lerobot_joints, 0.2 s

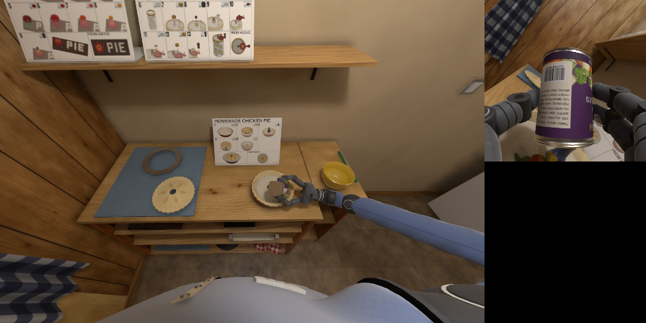R joints 22 63 -64 102 -1 57 95, 566 -196 136, 9 98 17, 76 -18 62, 59, tips 0 -41 176, 15 40 178, -15 41 178. Torso joints 862. Base. Head 0 49. Camera 133 -9 835, 66 0 -75, 0 -100 -1
{"j1.pos": 21.8, "j2.pos": 63.3, "j3.pos": -64.3, "j4.pos": 101.8, "j5.pos": -1.2, "j6.pos": 56.6, "j7.pos": 94.7, "grip.pos": 39, "thumb_x.pos": 0.0, "thumb_y.pos": -41.3, "thumb_z.pos": 176.4, "index_x.pos": 15.2, "index_y.pos": 40.5, "index_z.pos": 177.7, "middle_x.pos": -15.2, "middle_y.pos": 40.5, "middle_z.pos": 178.0, "t1.pos": 862.0, "forward.pos": 0.0, "left.pos": 0.0, "turn_left.pos": 0.0, "pan.pos": 0.0, "tilt.pos": 48.6}

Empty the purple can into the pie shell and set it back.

{"j1.pos": 21.7, "j2.pos": 63.8, "j3.pos": -63.7, "j4.pos": 102.7, "j5.pos": -1.0, "j6.pos": 56.1, "j7.pos": 95.3, "grip.pos": 29, "thumb_x.pos": 0.0, "thumb_y.pos": -20.2, "thumb_z.pos": 170.8, "index_x.pos": 15.2, "index_y.pos": 23.9, "index_z.pos": 174.7, "middle_x.pos": -15.2, "middle_y.pos": 23.7, "middle_z.pos": 174.2, "t1.pos": 862.0, "forward.pos": 0.0, "left.pos": 0.0, "turn_left.pos": 0.0, "pan.pos": 0.0, "tilt.pos": 48.5}
